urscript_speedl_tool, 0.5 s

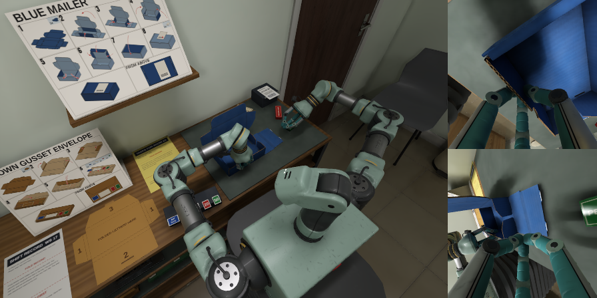R 251 762 766, -72 65 -25, 69 64 -34, 0, tips 0 -6 146, 7 5 146, -6 6 147. L 38 810 575, 11 98 16, -56 -7 83, 0, tips 0 9 145, 4 -3 146, -5 -3 146. Base. Camera 862, -5 77 64, 100 6 0

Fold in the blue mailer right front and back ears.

speedl(in_tool([0.037, 0.034, -0.011, 0.01, -0.01, 0.04]), a=5) # right
rq_move(255) # right
set_thumb([0.000, 0.000, 0.000]) # right
set_index([0.000, 0.000, 0.000]) # right
set_middle([0.000, 0.000, 0.000]) # right
speedl(in_tool([0.000, 0.001, 0.000, 0.00, 0.00, 0.00]), a=5) # left
rq_move(176) # left
set_thumb([0.000, 0.000, 0.000]) # left
set_index([0.000, 0.000, 0.000]) # left
set_middle([0.000, 0.000, 0.000]) # left
set_base([0.000, 0.000, 0.000])
